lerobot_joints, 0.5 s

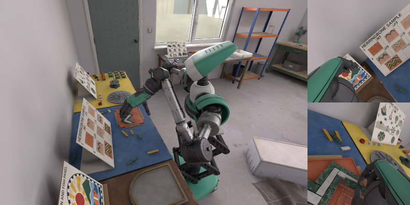R joints 101 59 -115 108 34 -58 102, 576 -260 31, 17 7 -98, 90 -42 13, 4, tips 18 33 107, 18 59 108, 6 45 63, -10 43 56, -22 42 51. L joints 93 64 -35 112 74 -115 44, 445 318 404, 0 0 -100, -98 -19 0, 96, tips 15 12 123, 21 -106 124, 4 -106 125, -13 -107 122, -28 -104 102. Torso joints 224. Base. Camera 383 881 837, -2 -84 -55, -100 1 3
{"right_j1.pos": 101.0, "right_j2.pos": 58.7, "right_j3.pos": -115.4, "right_j4.pos": 108.3, "right_j5.pos": 33.7, "right_j6.pos": -58.2, "right_j7.pos": 102.1, "right_grip.pos": 4, "right_thumb_x.pos": 17.7, "right_thumb_y.pos": 32.9, "right_thumb_z.pos": 106.6, "right_index_x.pos": 18.2, "right_index_y.pos": 58.5, "right_index_z.pos": 107.9, "right_middle_x.pos": 6.3, "right_middle_y.pos": 45.2, "right_middle_z.pos": 62.5, "right_ring_x.pos": -9.8, "right_ring_y.pos": 42.5, "right_ring_z.pos": 55.8, "right_little_x.pos": -22.0, "right_little_y.pos": 41.7, "right_little_z.pos": 50.5, "left_j1.pos": 93.3, "left_j2.pos": 64.3, "left_j3.pos": -34.8, "left_j4.pos": 111.9, "left_j5.pos": 74.0, "left_j6.pos": -115.0, "left_j7.pos": 44.1, "left_grip.pos": 100, "left_thumb_x.pos": 15.1, "left_thumb_y.pos": 12.0, "left_thumb_z.pos": 123.1, "left_index_x.pos": 21.1, "left_index_y.pos": -105.7, "left_index_z.pos": 124.2, "left_middle_x.pos": 4.0, "left_middle_y.pos": -106.2, "left_middle_z.pos": 125.3, "left_ring_x.pos": -12.5, "left_ring_y.pos": -106.9, "left_ring_z.pos": 121.5, "left_little_x.pos": -28.1, "left_little_y.pos": -104.4, "left_little_z.pos": 102.2, "t1.pos": 224.2, "forward.pos": 0.0, "left.pos": 0.0, "turn_left.pos": 0.0}

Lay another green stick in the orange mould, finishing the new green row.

{"right_j1.pos": 99.4, "right_j2.pos": 58.0, "right_j3.pos": -115.4, "right_j4.pos": 106.5, "right_j5.pos": 32.6, "right_j6.pos": -56.8, "right_j7.pos": 102.9, "right_grip.pos": 0, "right_thumb_x.pos": 17.7, "right_thumb_y.pos": 37.3, "right_thumb_z.pos": 103.8, "right_index_x.pos": 19.3, "right_index_y.pos": 52.3, "right_index_z.pos": 104.8, "right_middle_x.pos": 6.3, "right_middle_y.pos": 44.4, "right_middle_z.pos": 63.3, "right_ring_x.pos": -9.9, "right_ring_y.pos": 42.0, "right_ring_z.pos": 56.1, "right_little_x.pos": -21.6, "right_little_y.pos": 41.7, "right_little_z.pos": 50.5, "left_j1.pos": 93.3, "left_j2.pos": 64.3, "left_j3.pos": -34.8, "left_j4.pos": 111.9, "left_j5.pos": 74.0, "left_j6.pos": -115.0, "left_j7.pos": 44.1, "left_grip.pos": 100, "left_thumb_x.pos": 15.1, "left_thumb_y.pos": 12.0, "left_thumb_z.pos": 123.1, "left_index_x.pos": 21.1, "left_index_y.pos": -105.7, "left_index_z.pos": 124.2, "left_middle_x.pos": 4.0, "left_middle_y.pos": -106.2, "left_middle_z.pos": 125.3, "left_ring_x.pos": -12.5, "left_ring_y.pos": -106.9, "left_ring_z.pos": 121.5, "left_little_x.pos": -28.1, "left_little_y.pos": -104.4, "left_little_z.pos": 102.2, "t1.pos": 224.3, "forward.pos": 0.0, "left.pos": -0.1, "turn_left.pos": 0.0}
